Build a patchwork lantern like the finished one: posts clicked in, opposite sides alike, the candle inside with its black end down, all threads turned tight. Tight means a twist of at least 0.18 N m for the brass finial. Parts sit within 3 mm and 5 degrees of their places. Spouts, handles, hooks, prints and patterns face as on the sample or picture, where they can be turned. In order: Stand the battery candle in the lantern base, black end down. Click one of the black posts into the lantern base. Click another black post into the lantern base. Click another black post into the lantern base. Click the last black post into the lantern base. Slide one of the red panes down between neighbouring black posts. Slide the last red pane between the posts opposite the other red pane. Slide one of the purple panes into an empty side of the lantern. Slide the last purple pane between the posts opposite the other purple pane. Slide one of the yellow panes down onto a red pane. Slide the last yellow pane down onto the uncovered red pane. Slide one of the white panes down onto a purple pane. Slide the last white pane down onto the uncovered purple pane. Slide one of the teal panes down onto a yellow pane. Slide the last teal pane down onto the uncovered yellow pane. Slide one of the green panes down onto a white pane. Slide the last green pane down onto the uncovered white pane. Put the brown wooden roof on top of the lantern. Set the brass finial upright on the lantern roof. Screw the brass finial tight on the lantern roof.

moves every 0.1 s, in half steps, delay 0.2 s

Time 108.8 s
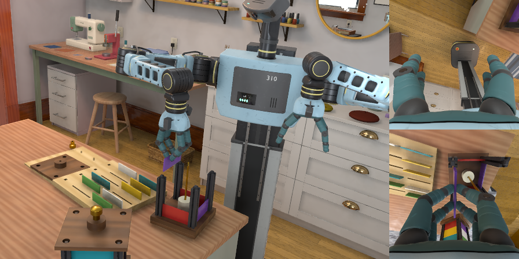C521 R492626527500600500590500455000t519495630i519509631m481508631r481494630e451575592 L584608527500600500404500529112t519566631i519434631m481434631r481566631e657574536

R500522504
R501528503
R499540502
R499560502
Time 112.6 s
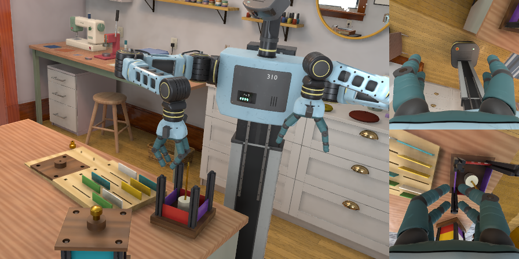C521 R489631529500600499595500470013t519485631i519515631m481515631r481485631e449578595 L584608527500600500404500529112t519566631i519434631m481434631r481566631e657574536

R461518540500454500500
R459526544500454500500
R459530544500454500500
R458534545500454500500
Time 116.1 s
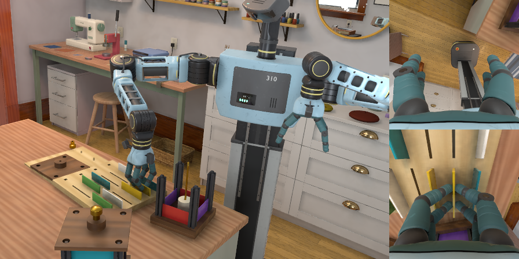C521 R467666551500600500568500574001t519491631i519508632m481508632r481491631e441589620 L584608527500600500404500529112t519566631i519434631m481434631r481566631e657575536

R502496501t500515492i500476486m500477486r500522487
R501474503t500520488i500469479m500470480r500529481
R503448499
R511426488499496502500i500471480
R522412473500492500500t500518490
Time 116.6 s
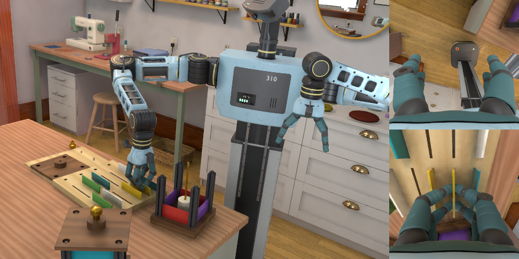C521 R467664551500600500568500574000t519493630i519506631m481506630r481493630e440588621 L584608527500600500404500529112t519566631i519434631m481434631r481566631e657575536

R538408453500488500500
R550408436500488500500
R559410423500488500500
R562412418500488500500e532464403
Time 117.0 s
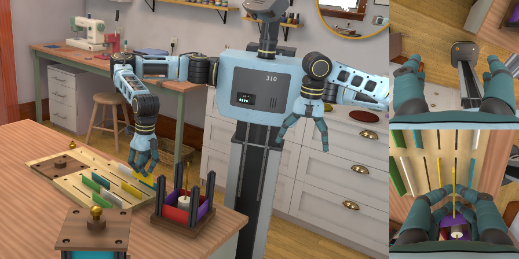C521 R471648545500600500564500577000t519493630i519506631m481506630r481493630e442585614 L584608527500600500404500529112t519566631i519434631m481434631r481566631e657575536

R565416417500486500500
R566420415500486500500
R570426413498486499500
R570434413498486499500
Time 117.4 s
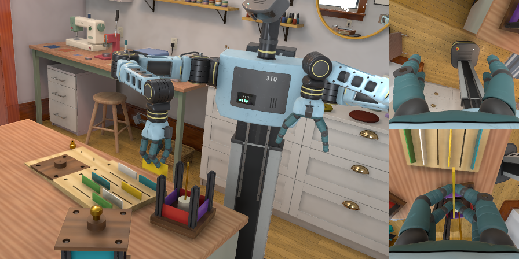C521 R482632530500600500557500582000t519493630i519506631m481506630r481493630e448579596 L584608527500600500404500529112t519566631i519434631m481434631r481566631e657575536

R565456417497486501500
R556480428497486501500
R537508450497488501500
R520526472498490499500
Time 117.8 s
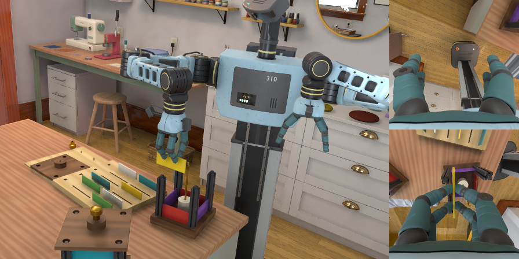C521 R494622514500600500550500587000t519493630i519506631m481506630r481493630e460575581 L584608527500600500404500529112t519566631i519434631m481434631r481566631e657575536

R505524491
R500514500
hold
hold
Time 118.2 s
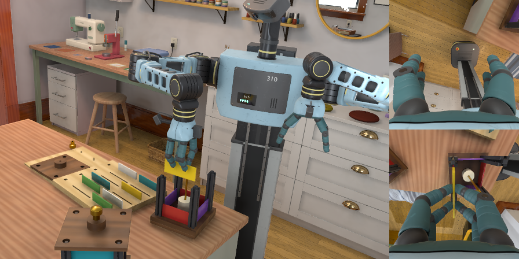C521 R498625509500600500545500589000t519493630i519506631m481506630r481493630e463576577 L585608527500600500404500529112t519566631i519434631m481434631r481566631e657575536

hold
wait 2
R498498503
hold
R498498503
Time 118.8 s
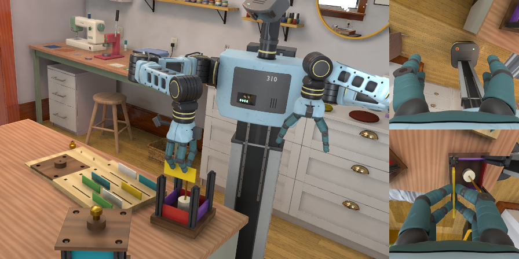C521 R498626509500600500545500589000t519493630i519506631m481506630r481493630e463576577 L584608527500600500404500529112t519566631i519434631m481434631r481566631e657575536

hold
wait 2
R500504504499500502500
R502508505501498503500
R500514504
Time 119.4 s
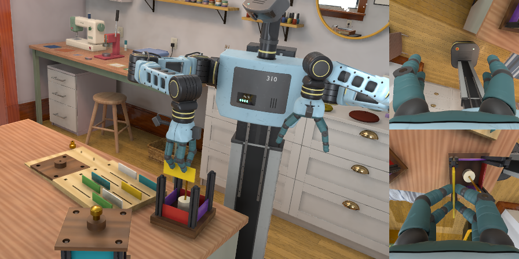C521 R497626509500600500545500589000t519493630i519506631m481506630r481493630e463576578 L584608527500600500404500529112t519566631i519434631m481434631r481566631e657575536

R501520503
R501526503
R501534503
R501552503
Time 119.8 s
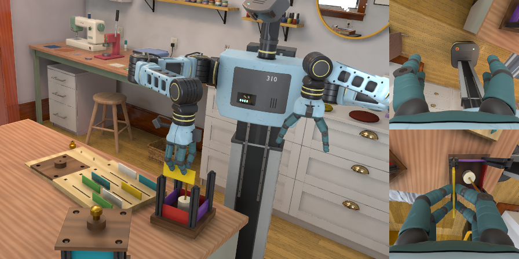C521 R497629509499600500544500590000t519493630i519506631m481506630r481493630e463578577 L584608527500600500404500529112t519566631i519434631m481434631r481566631e657575536

R499570502
R499582502
R499582502
R501564503
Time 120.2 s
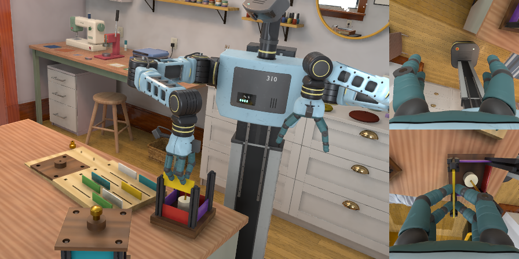C521 R497639509499600500544500590000t519493630i519506631m481506630r481493630e463583577 L584608527500600500404500529112t519566631i519434631m481434631r481566631e657575536

R501542503
R501520503
Rt500513493i500477486m500478487r500521488
Rt500505498i500492496m500492496r500508496
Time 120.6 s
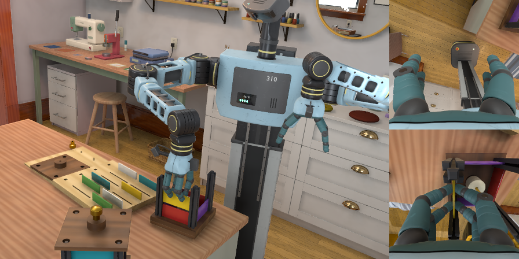C521 R497649509499600500544500590000t519493630i519506631m481506630r481493630e463586577 L584608527500600500404500529112t519566631i519434631m481434631r481566631e657575536

R501502503t500499500i500501500m500501500r500499500
Rt500497500i500503500m500503500r500497500
Rt500496500i500504500m500504500r500496500
hold
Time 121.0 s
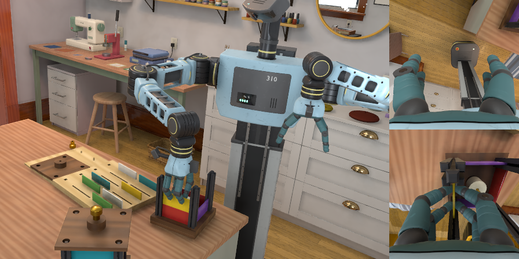C521 R498650509499600500544500590000t519492630i519508631m481507631r481491630e463587577 L584608527500600500404500529112t519566631i519434631m481434631r481566631e657575536

R499500502t500498500m500503500
Ri500504500m500503500
R501494503t500498500m500503500r500498500
R501474503t500498501r500498501
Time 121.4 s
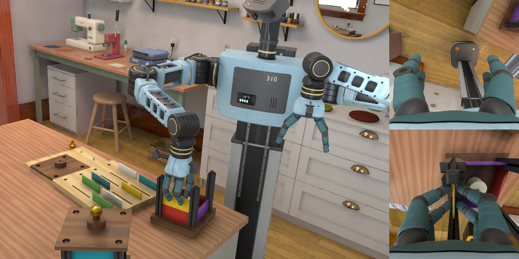C521 R497651509499600500544500590008t519488630i519512631m481512631r481488630e463587577 L584608527500600500404500529112t519566631i519434631m481434631r481566631e657575536

R501446503
R499414502
R497394505500502500500m500501500
R487396515500506500500
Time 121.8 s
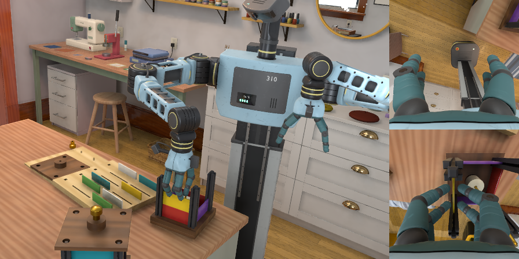C521 R497643509499600500544500590012t519486631i519514631m481514631r481486631e462584577 L584608527500600500404500529112t519566631i519434631m481434631r481566631e657575536

R472416530500510500500t500499500i500501500m500501500r500499500
R447450553500514500500e456478549
R426482571500516500500e441490572
R414512584501514498500
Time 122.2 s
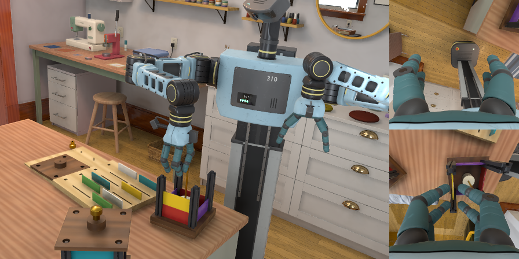C521 R493627514499600499549501587013t519485631i519515631m481515631r481485631e458577582 L585608527500600500404500529112t519566631i519434631m481434631r481566631e657575536

R409532589501514498500
R410546587503514499500
R415556583502514501500
R422570578502514501500
